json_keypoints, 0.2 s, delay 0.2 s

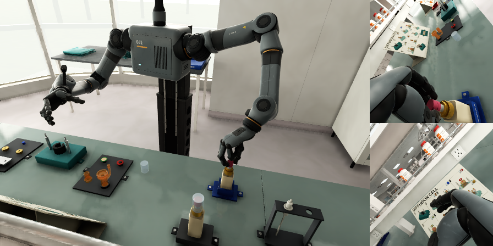R 582 -88 305, 19 97 -13, 98 -20 -6, 96, tips 17 -13 122, 29 106 124, 6 107 125, -18 107 121. L 426 499 159, 18 12 -98, -63 78 -2, 19, tips 15 -30 124, 25 -65 125, 6 -65 125, -14 -43 56. Camera 1027 576 669, -78 -34 -52, -41 91 3
{"right": {"points": [558.4, -204.4, 320.4, 524.9, -75.9, 308.8, 638.3, -99.3, 301.9], "thumb": [16.8, -12.7, 121.9], "index": [29.1, 105.9, 123.5], "middle": [5.6, 107.0, 124.6], "ring": [-18.0, 106.8, 121.1]}, "left": {"points": [404.3, 484.8, 276.4, 413.4, 514.4, 158.9, 437.8, 484.4, 159.6], "thumb": [15.4, -29.7, 123.6], "index": [25.1, -64.7, 124.8], "middle": [5.6, -65.0, 124.5], "ring": [-13.6, -43.4, 56.3]}}

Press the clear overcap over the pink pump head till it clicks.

{"right": {"points": [558.5, -204.2, 320.4, 524.9, -75.7, 308.8, 638.3, -99.1, 301.9]}, "left": {"points": [402.7, 467.1, 318.6, 403.0, 511.1, 201.0, 447.9, 452.6, 202.4], "thumb": [16.6, -11.9, 123.6], "index": [26.3, -82.3, 124.8], "middle": [5.6, -82.7, 124.5], "ring": [-13.5, -41.4, 63.9]}}
